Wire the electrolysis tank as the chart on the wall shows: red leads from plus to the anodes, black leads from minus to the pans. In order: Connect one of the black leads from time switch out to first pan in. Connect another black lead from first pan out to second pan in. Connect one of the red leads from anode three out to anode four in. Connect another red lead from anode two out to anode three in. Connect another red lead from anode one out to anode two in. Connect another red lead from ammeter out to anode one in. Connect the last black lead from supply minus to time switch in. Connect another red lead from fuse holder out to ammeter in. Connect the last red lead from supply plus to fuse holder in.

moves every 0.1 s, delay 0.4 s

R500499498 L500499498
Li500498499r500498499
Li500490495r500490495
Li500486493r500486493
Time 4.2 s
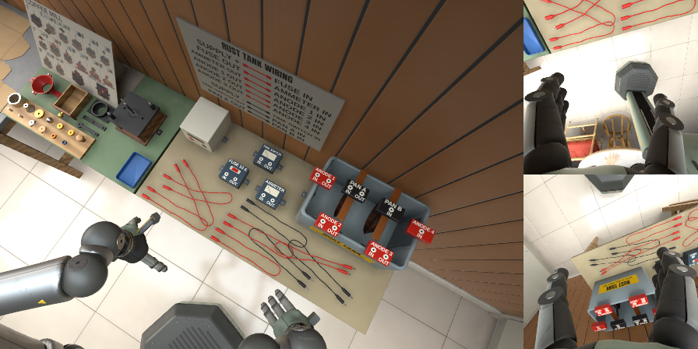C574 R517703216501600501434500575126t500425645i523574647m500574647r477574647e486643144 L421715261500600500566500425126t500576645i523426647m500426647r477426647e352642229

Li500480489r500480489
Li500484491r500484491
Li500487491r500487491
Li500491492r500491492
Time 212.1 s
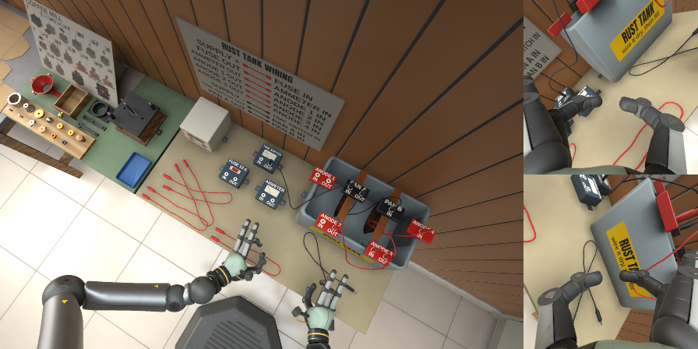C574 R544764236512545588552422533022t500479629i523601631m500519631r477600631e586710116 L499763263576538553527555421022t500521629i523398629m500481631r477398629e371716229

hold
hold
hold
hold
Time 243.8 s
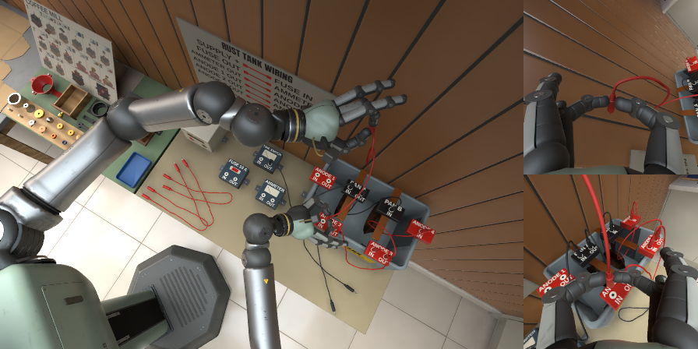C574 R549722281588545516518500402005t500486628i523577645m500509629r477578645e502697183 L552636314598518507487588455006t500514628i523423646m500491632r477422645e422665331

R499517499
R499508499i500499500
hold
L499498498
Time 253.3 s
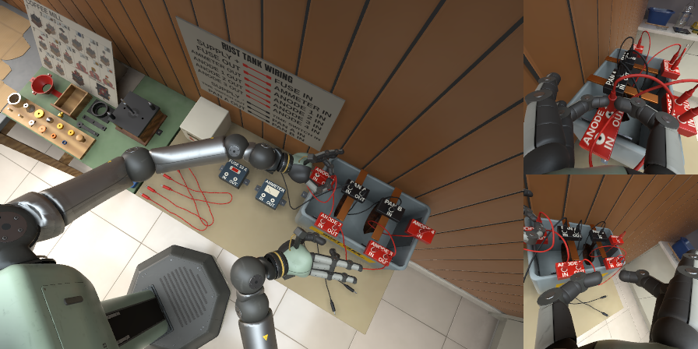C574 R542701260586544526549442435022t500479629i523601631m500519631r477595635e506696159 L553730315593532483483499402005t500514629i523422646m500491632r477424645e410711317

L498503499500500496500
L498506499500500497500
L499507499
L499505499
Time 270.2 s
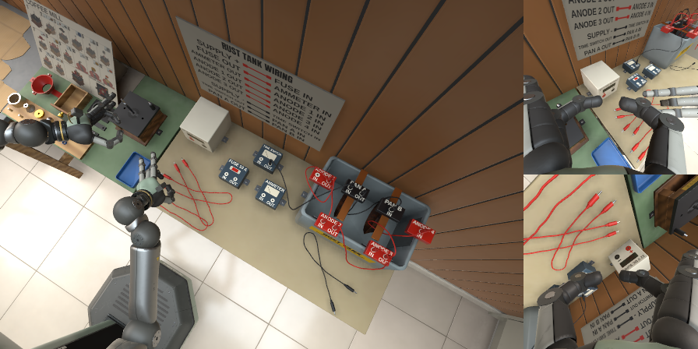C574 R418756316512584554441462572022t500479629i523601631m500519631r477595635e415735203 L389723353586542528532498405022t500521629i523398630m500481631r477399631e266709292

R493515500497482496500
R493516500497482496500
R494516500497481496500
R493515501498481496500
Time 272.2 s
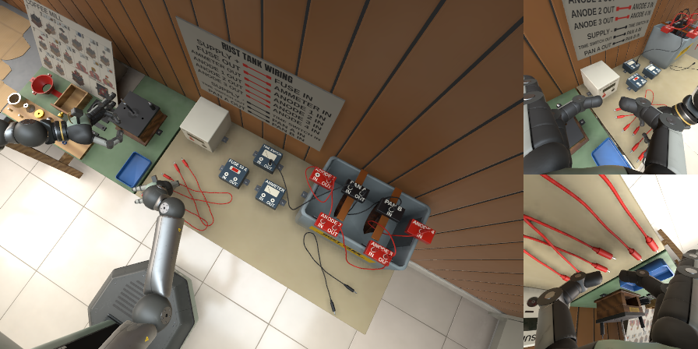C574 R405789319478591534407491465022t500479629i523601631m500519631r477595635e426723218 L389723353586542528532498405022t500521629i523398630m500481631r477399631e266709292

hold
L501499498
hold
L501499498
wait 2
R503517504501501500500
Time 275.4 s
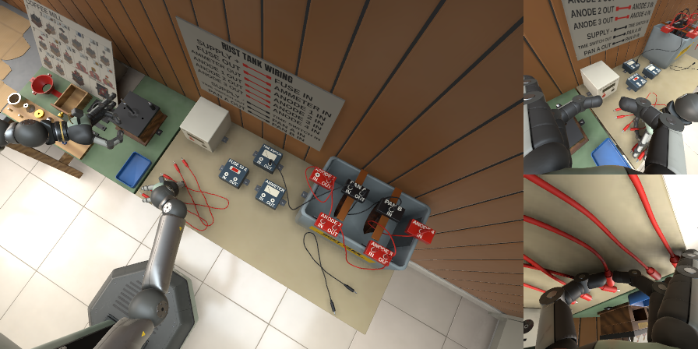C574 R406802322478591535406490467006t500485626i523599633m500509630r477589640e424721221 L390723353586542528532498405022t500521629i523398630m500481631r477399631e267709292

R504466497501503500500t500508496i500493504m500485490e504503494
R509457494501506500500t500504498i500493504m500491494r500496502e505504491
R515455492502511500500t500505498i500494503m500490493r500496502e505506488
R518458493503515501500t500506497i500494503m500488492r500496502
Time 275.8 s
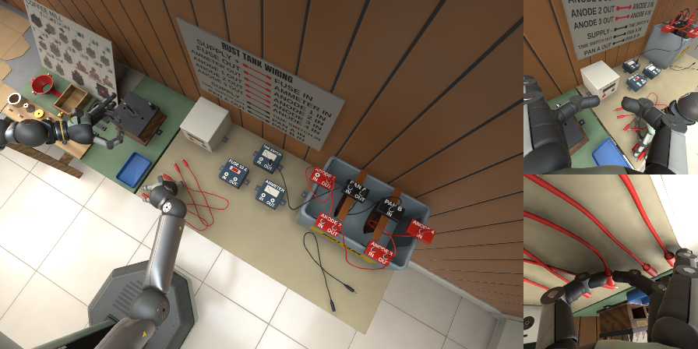C574 R406797322478591535406490467006t500485627i523592638m500509631r477584642e425722219 L390724354586542528532498405029t500524629i523398630m500477631r477399631e267709292

R516469492503515501500t500507496i500494503m500486490
R513476494503513501500t500509495i500494503m500484489
R511480495503511501500i500495502r500498500
R511481495503510501500t500505498i500496502m500490494r500498501
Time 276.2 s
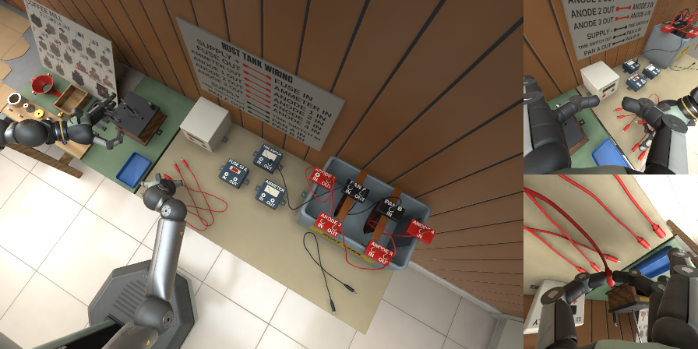C574 R412779319484590541402491481006t500485627i523584642m500509631r477580644e427725214 L389723353586542528532498405029t500524629i523398630m500477631r477399631e267709292

R515476493503512501500t500504498m500492495
R520470491504515502500i500499500
R522467490506517502500m500491494
R523466490507518502500t500506497i500501499m500489493r500501499e493506493
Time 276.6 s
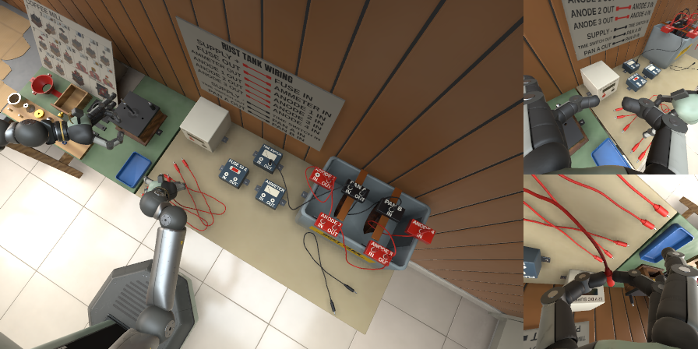C574 R417770318491588547400490499006t500485627i523578645m500509631r477577645e428728209 L390724353586542528532498405029t500524629i523398630m500477631r477399631e267709292

R519471492506515503500t500507496m500487491
R515477494504511502500t500508495i500501500m500485490
R512482495504509502500m500486490
R512482495504509502500t500505498i500499501m500491495r500499501
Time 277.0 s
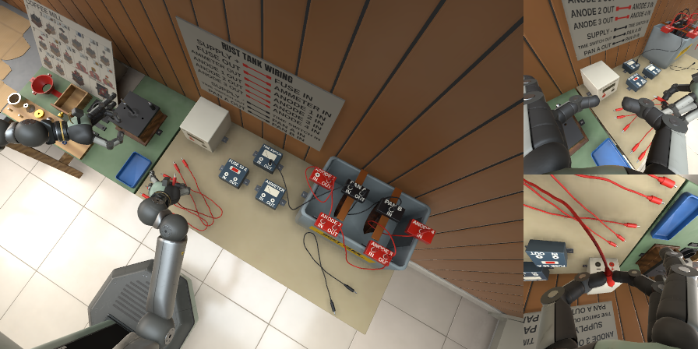C574 R427757314501583555403487522006t500485627i523577645m500509631r477577646e426731205 L390723353586542528532498405029t500524629i523398630m500477631r477399631e267709292

R517476493505512502500t500504498m500492495
R521469491508515503500i500499500r500499500
R522467490509516504500
R523465490509516505500e488504502
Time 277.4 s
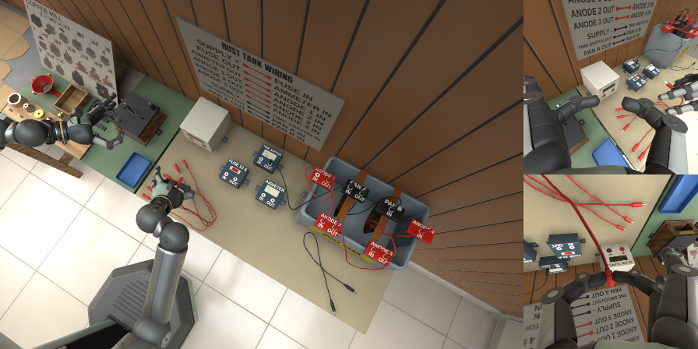C574 R433748313507580560408481535006t500485627i523578645m500509631r477578645e424732204 L390724353586542528532498405029t500524629i523398630m500477631r477399631e267709292

R523465491510516505500i500501500r500501500e485503502
R522466491510516505500t500505497m500490494e493502499
R522465490510515505500t500507497i500501500m500488493e503501498 L505499491
R523464490511515505500 L511499481
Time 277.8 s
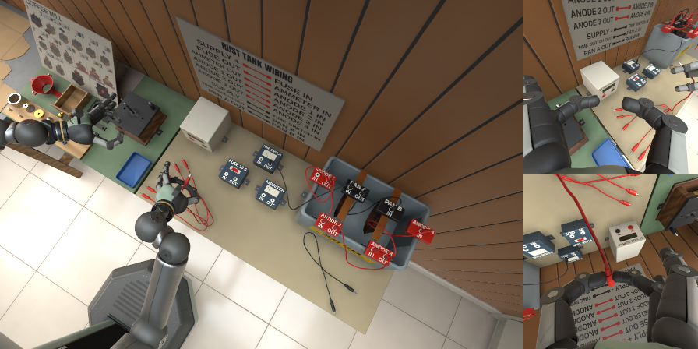C574 R443735309517572567420471552006t500485627i523577645m500509631r477576645e419734204 L390723353586542528532498405029t500524629i523398630m500477631r477399631e267709292

R524464490512515506500t500504498i500499500m500492495 L518502469500501500500
R523465490512514506500 L522505461e508510495
R521464490513513506500 L525510456500501501500
R520464491513513506500i500501500 L525513457501501501500
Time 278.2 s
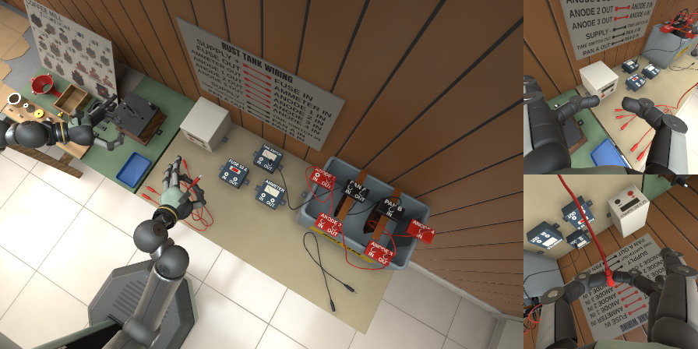C574 R452720306528564572436456563006t500485628i523578645m500509631r477578645e417734204 L392724350586542528532498405029t500524629i523398630m500477631r477399631e267710291

R517469492511511505500 L525517458501501501500
R513475493509508503500 L525520458
R510480494508506503500 L524521460500501500500
R510480495507506503500 L522523462500502500500
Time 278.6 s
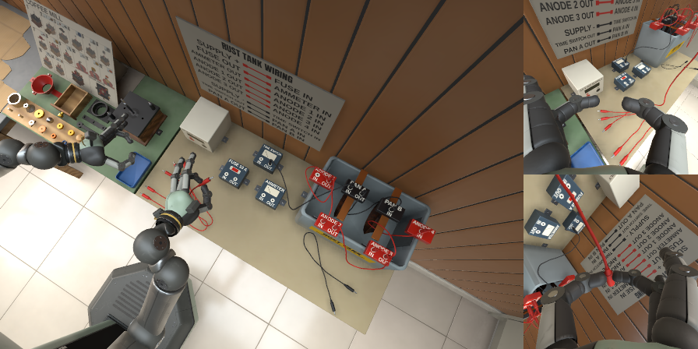C574 R462705303538553576455439565006t500485628i523577645m500509631r477577645e421734203 L402728333586543527530499405029t500524629i523398630m500477631r477399631e271716288

R512473494510508504500 L522527461e515517483
R515467493513509506500 L522528464501501501500
R517463492515510507500 L522530465
R515462493515510506500 L522531467500501501500
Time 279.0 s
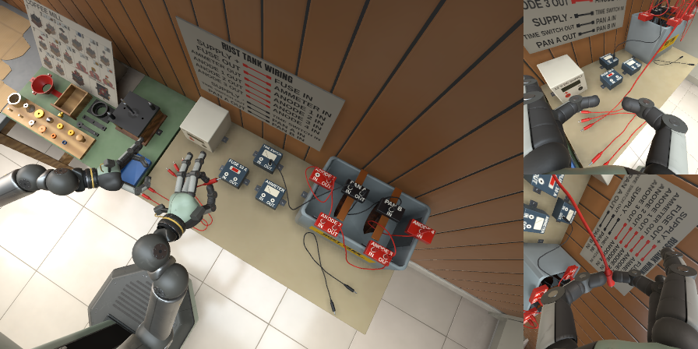C574 R467695301543546578465429561006t500485628i523578645m500509631r477577645e427732202 L413738316586544525528499404029t500524629i523398630m500477631r477399631e278725280

R514461494515509506500 L523533468
R512462494515508506500 L522532472500501500500
R508467495513507506500 L519529478e518507488
R505473496511505504500 L516521487501501500500
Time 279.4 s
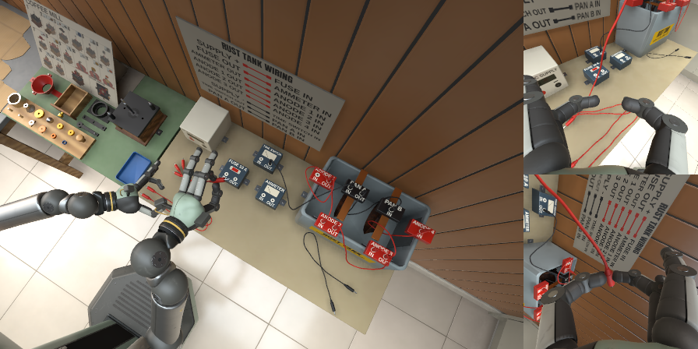C574 R474680299551534579481415549006t500485628i523578645m500509631r477577645e437728199 L423751302586545524527500404029t500524629i523398630m500477631r477399631e285732272

R504477498509504503500 L509511494
R504478498509504503500 L502503498
R503472497512505504500
R502465497514505505500
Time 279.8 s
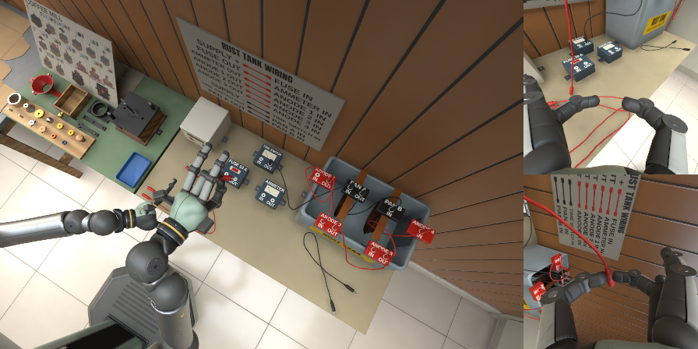C574 R479666297557523579493406533006t500485628i523578645m500509631r477577645e447722197 L432763293586545523526500403029t500524629i523398630m500477631r477399631e292735267

R502466497513505505500
R500474499511503504500
R499485499506502502500
hold
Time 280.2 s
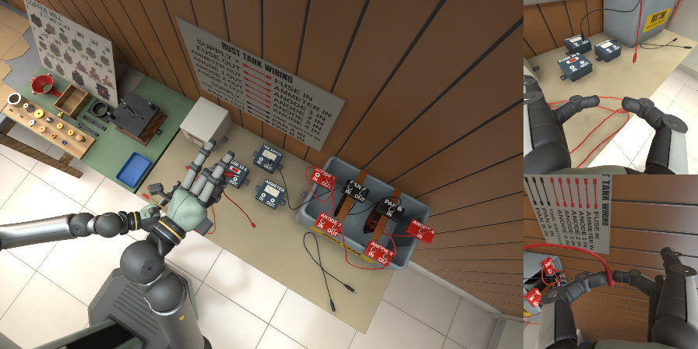C574 R481654297562514577501401517006t500485628i523578645m500509631r477577645e458714194 L433764292586545523526500403029t500524629i523398630m500477631r477399631e293736266

hold
hold
hold
hold
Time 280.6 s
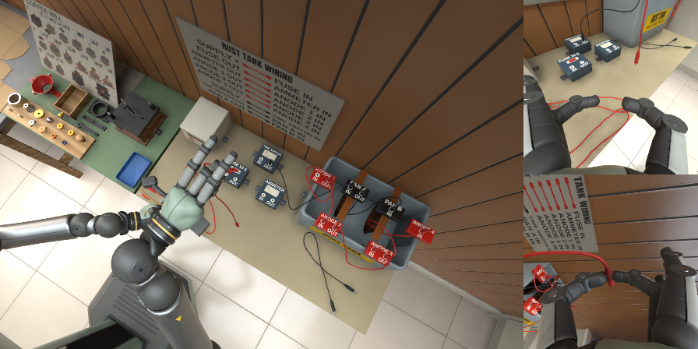C574 R482647296564509576506400507006t500485628i523578645m500509631r477577645e464707193 L433764292586545523526500403029t500524629i523398630m500477631r477399631e293736266

R498498500 L498499501
R497498500
hold
hold
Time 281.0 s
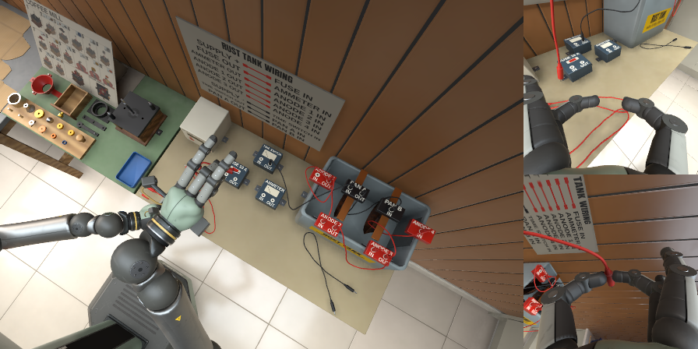C574 R481647296564509576505400507006t500485628i523578645m500509631r477577645e464707193 L433764292586545523526500403029t500524629i523398630m500477631r477399631e293736266

hold
Rt500505497m500493496
hold
hold
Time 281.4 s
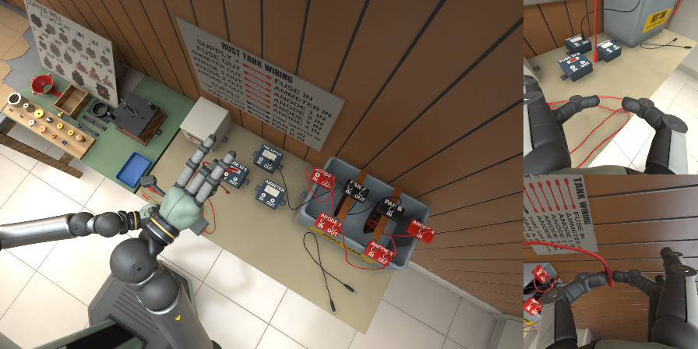C574 R481647297564509576505400507006t500485628i523578645m500509631r477577645e464707193 L432764293586545523526500403029t500524629i523398630m500477631r477399631e293736266

hold
hold
hold
hold
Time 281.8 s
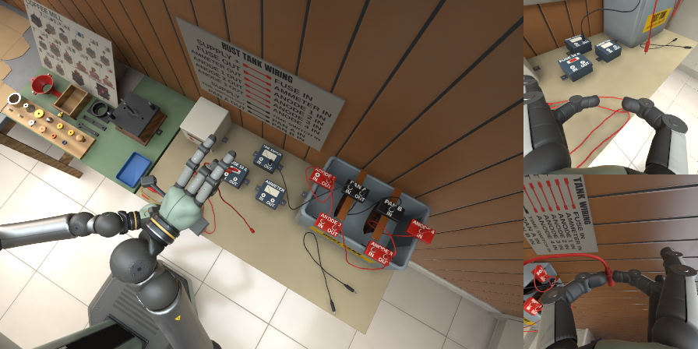C574 R481647297564509576505400507006t500485627i523578645m500509631r477577645e464707193 L432764293586545523526500403029t500524629i523398630m500477631r477399631e293736266

hold
R499498499
hold
hold
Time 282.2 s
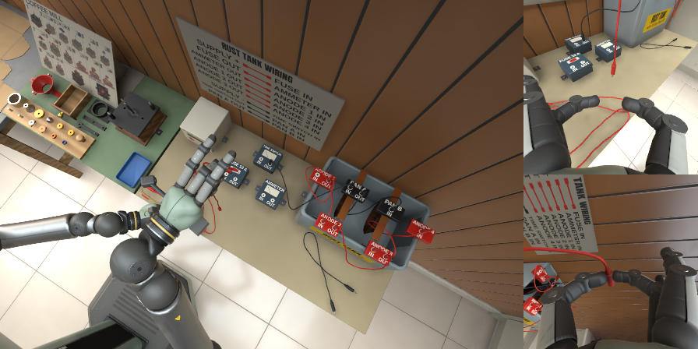C574 R481647297564509576505400507006t500485627i523578645m500509631r477577645e464707193 L432764293586545523526500403029t500524629i523398630m500477631r477399631e293736266

hold
hold
hold
hold
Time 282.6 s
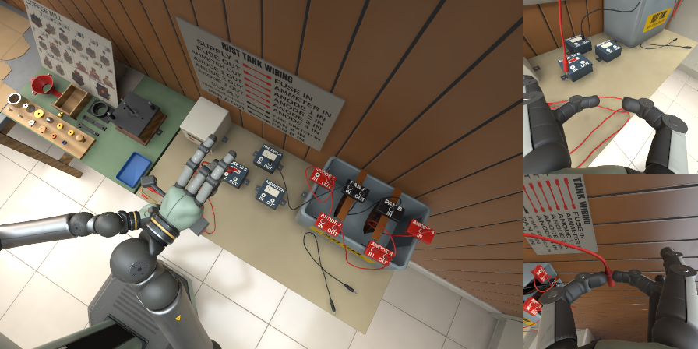C574 R481647297564509576505400507006t500485627i523578645m500509631r477577645e464707194 L432764293586545523526500403029t500524629i523398630m500477631r477399631e293736266

hold
hold
hold
hold
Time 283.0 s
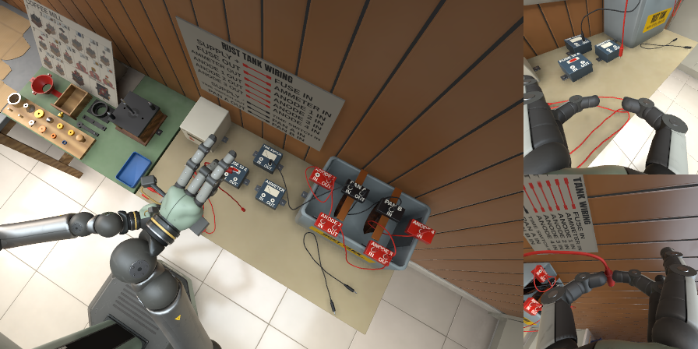C574 R481647297564509576505400507006t500485627i523578645m500509631r477577645e464707194 L432764293586545523526500403029t500524629i523398630m500477631r477399631e293736266

hold
hold
hold
hold
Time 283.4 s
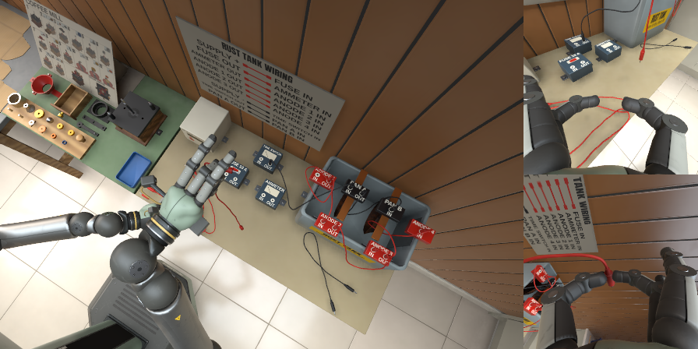C574 R481647297564509576505400507006t500485627i523578645m500509631r477577645e464707194 L432764293586545523526500403029t500524629i523398630m500477631r477399631e293736266

hold
hold
hold
hold
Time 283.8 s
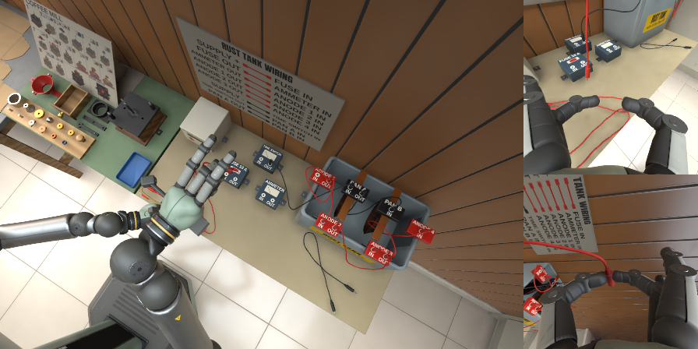C574 R481647297564509576505400507006t500485627i523578645m500509631r477577645e464707194 L432764293586545523526500403029t500524629i523398630m500477631r477399631e293736266

hold
hold
hold
hold
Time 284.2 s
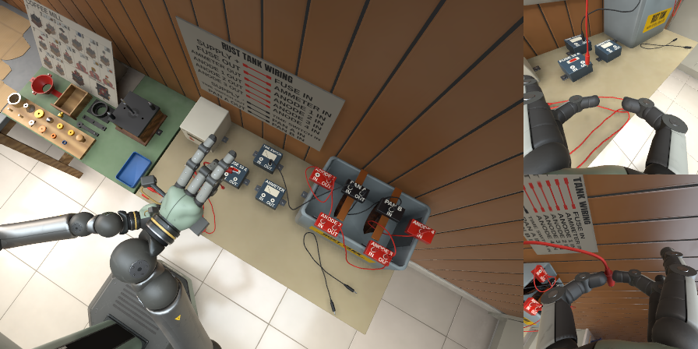C574 R481647297564509576505400507006t500485627i523578645m500509631r477577645e464707194 L432764293586545523526500403029t500524629i523398630m500477631r477399631e293736266

hold
hold
hold
hold
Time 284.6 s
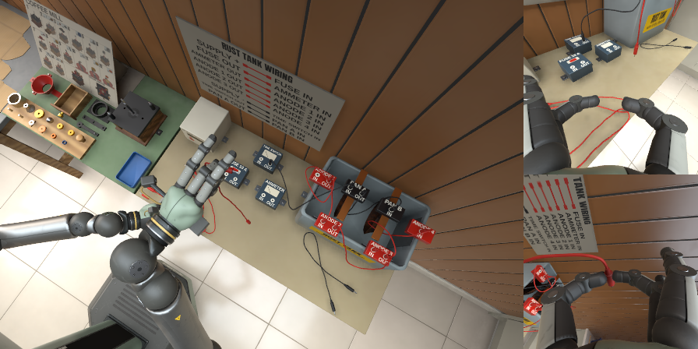C574 R481647297564509576505400507006t500485627i523578645m500509631r477577645e464707194 L432764293586545523526500403029t500524629i523398630m500477631r477399631e293736266

hold
hold
hold
hold
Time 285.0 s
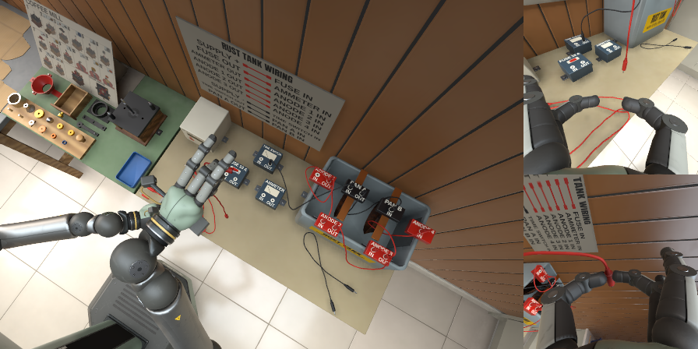C574 R481647297564509576505400507006t500485627i523578645m500509631r477577645e464707194 L432764293586545523526500403029t500524629i523398630m500477631r477399631e293736266

hold
hold
hold
hold
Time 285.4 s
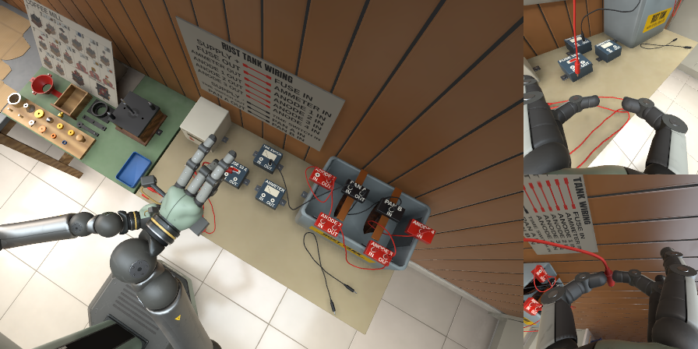C574 R481647297564509576505400507006t500485627i523578645m500509631r477577645e464707194 L432764293586545523526500403029t500524629i523398630m500477631r477399631e293736266

hold
hold
hold
hold
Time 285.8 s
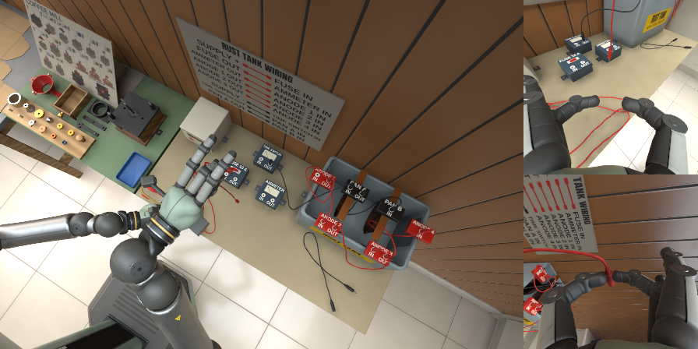C574 R481647297564509576505400507006t500485627i523578645m500509631r477577645e464707194 L432764293586545523526500403029t500524629i523398630m500477631r477399631e293736266

hold
hold
hold
hold
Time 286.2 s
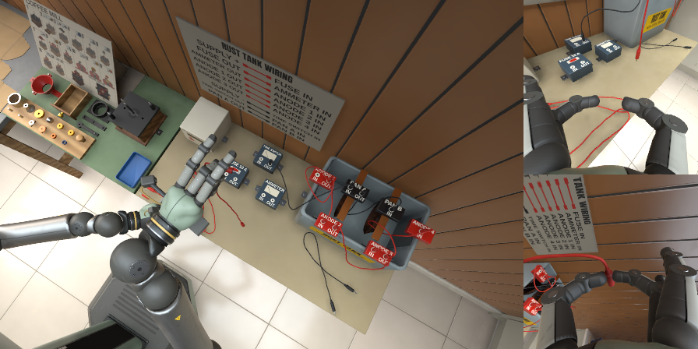C574 R481647297564509576505400507006t500485627i523578645m500509631r477577645e464707194 L432764293586545523526500403029t500524629i523398630m500477631r477399631e293736266

hold
hold
hold
hold
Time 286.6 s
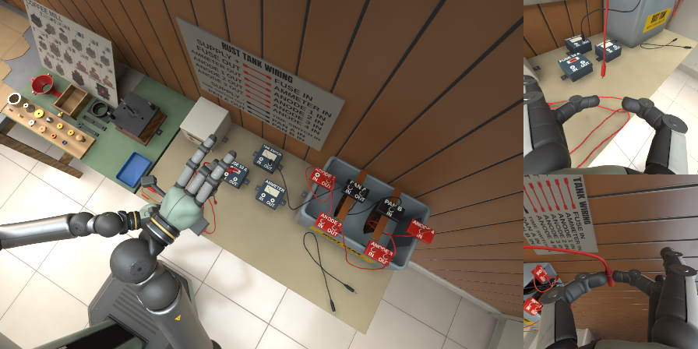C574 R481647297564509576505400507006t500485627i523578645m500509631r477577645e464707194 L432764293586545523526500403029t500524629i523398630m500477631r477399631e293736266

hold
hold
hold
hold
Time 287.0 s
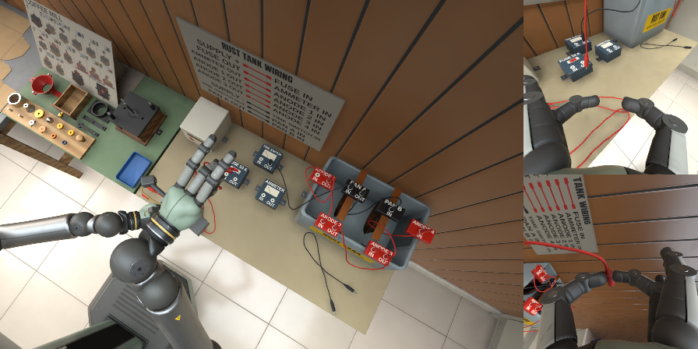C574 R481647297564509576505400507006t500485627i523578645m500509631r477577645e464707194 L432764293586545523526500403029t500524629i523398630m500477631r477399631e293736266

hold
hold
hold
hold
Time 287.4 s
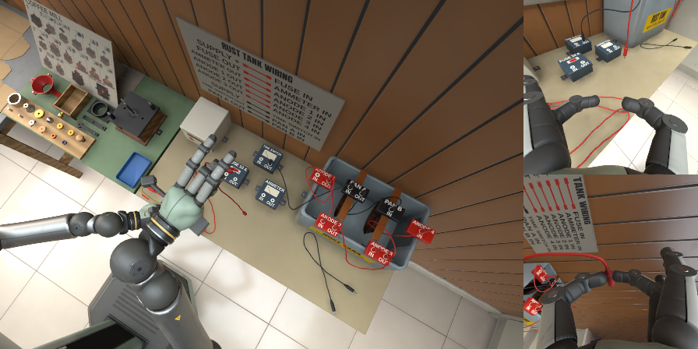C574 R481647297564509576505400507006t500485627i523578645m500509631r477577645e464707194 L432764293586545523526500403029t500524629i523398630m500477631r477399631e293736266

hold
hold
hold
hold
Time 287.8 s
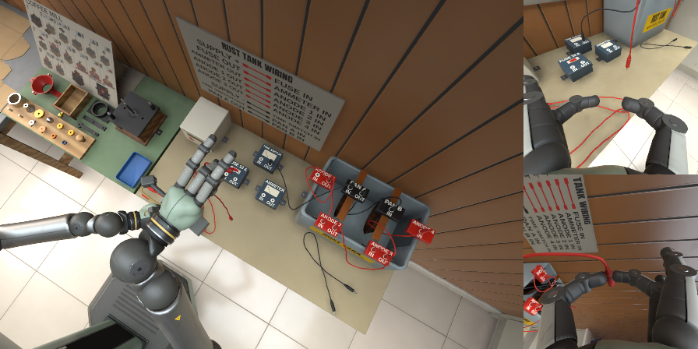C574 R481647297564509576505400507006t500485627i523578645m500509631r477577645e464707194 L432764293586545523526500403029t500524629i523398630m500477631r477399631e293736266

hold
R498513499
R498526499e522483466
R499532499e526475461
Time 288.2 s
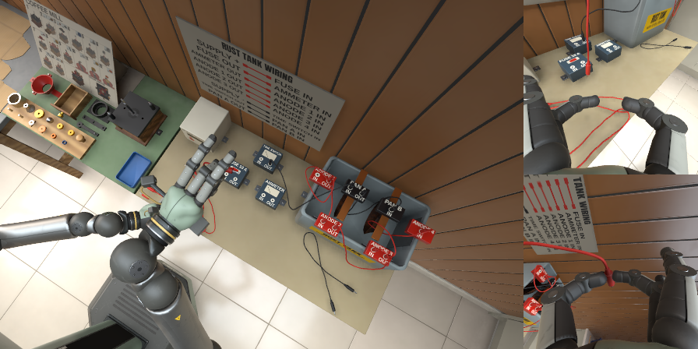C574 R481647297564509576505400507006t500485627i523578645m500509631r477577645e464707194 L432764293586545523526500403029t500524629i523398630m500477631r477399631e293736266

R499531499t500506496e523470467
R498533500500499501500t500505496m500494497e519468473
R498531500
R498519499m500492496
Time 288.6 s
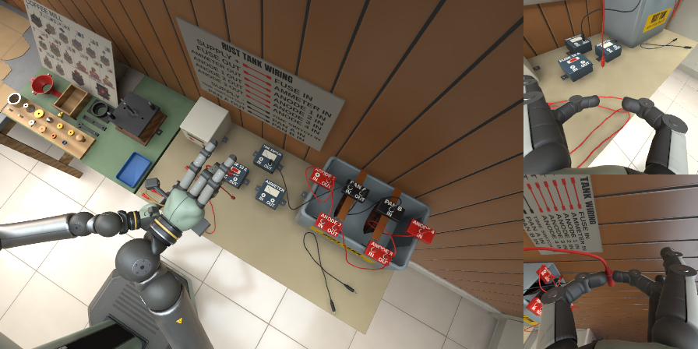C574 R481656297564508576505400507006t500485627i523578645m500509631r477577645e472700182 L432764293586545523525500403029t500524629i523398630m500477631r477399631e293736266

R498508499m500493496
hold
R498499500
R498497500m500493497
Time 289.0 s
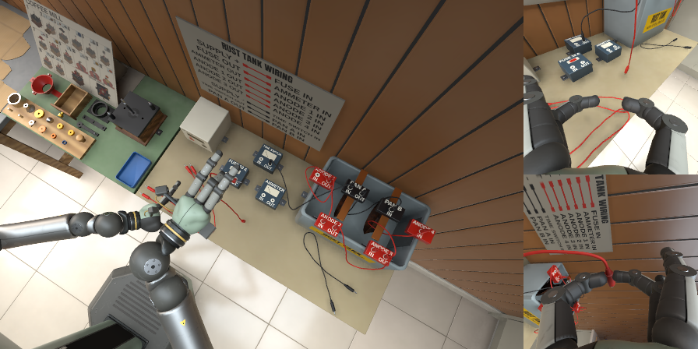C574 R481668296564508576506400506006t500486627i523578645m500509631r477577645e478688173 L432764293586545523526500403029t500524629i523398630m500477631r477399631e293736266

R498496500
R497496499
R498495499
R498495500
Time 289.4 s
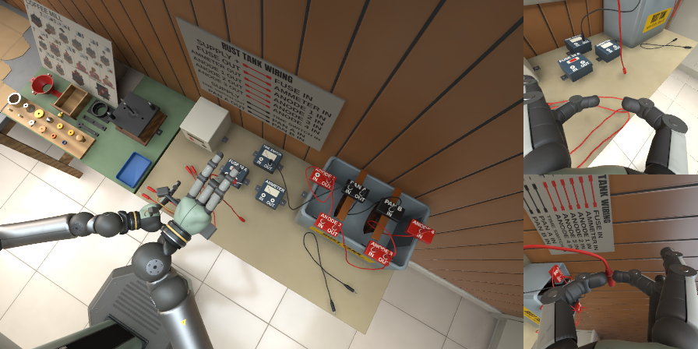C574 R481668296564509577506400506006t500486627i523578645m500509631r477577645e478689173 L432764293586545523526500403029t500524629i523398630m500477631r477399631e293736266

R498495500
R498495499
R498495499
R498494500
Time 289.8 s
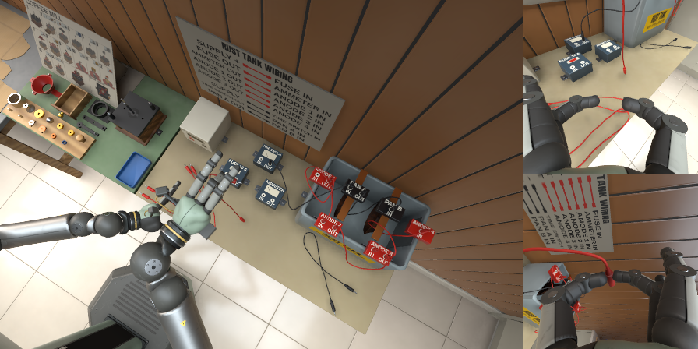C574 R481666296564509577506400507006t500486627i523578645m500510631r477577645e478690174 L432764293586545523526500403029t500524629i523398630m500477631r477399631e293736266

R498491500
R498484500
R498476500
R498473500
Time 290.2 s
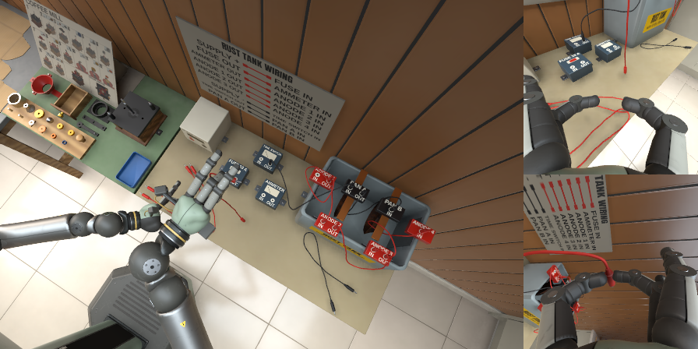C574 R481664296564509577506400507006t500486627i523578645m500510631r477577645e477692175 L432764293586545523526500403029t500524629i523398630m500477631r477399631e293736266

R498473499t500505497m500492495
R498472499t500504498m500493496
R499474499500501499500
R498483499
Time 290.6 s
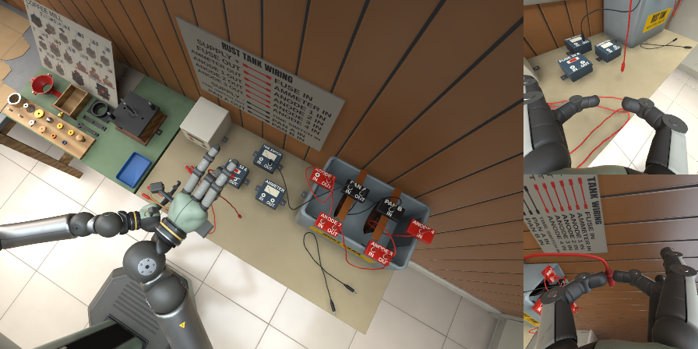C574 R481656297564509577506400507006t500486627i523578645m500510631r477577645e471701182 L432764293586545523526500403029t500524629i523398630m500477631r477399631e293736266

Rt500506497m500491496
hold
hold
hold
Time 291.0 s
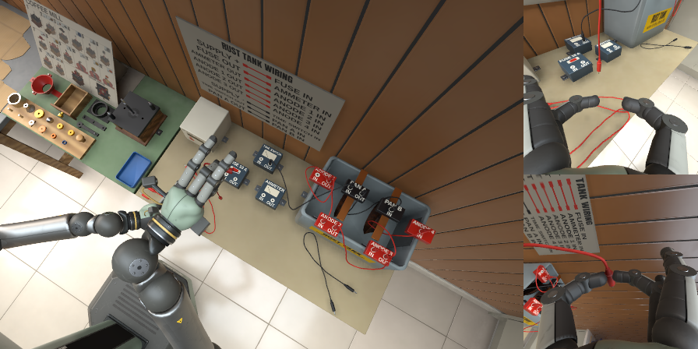C574 R481647297564509576505400507006t500486627i523578645m500509631r477577645e465706193 L432764293586545523526500403029t500524629i523398630m500477631r477399631e293736266

hold
hold
hold
R499498499
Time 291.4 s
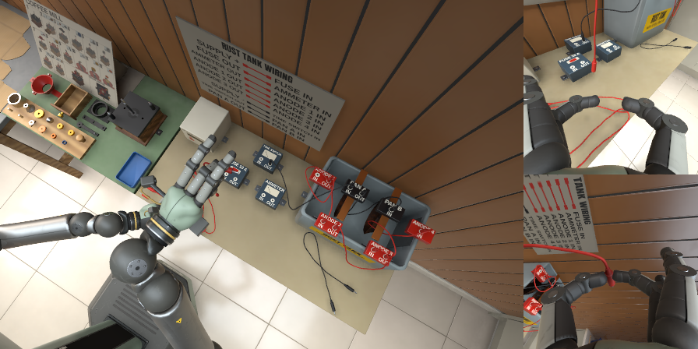C574 R481647296564509576505400507006t500486627i523578645m500509631r477577645e465706193 L432764293586545523526500403029t500524629i523398630m500477631r477399631e293736266

hold
hold
hold
hold
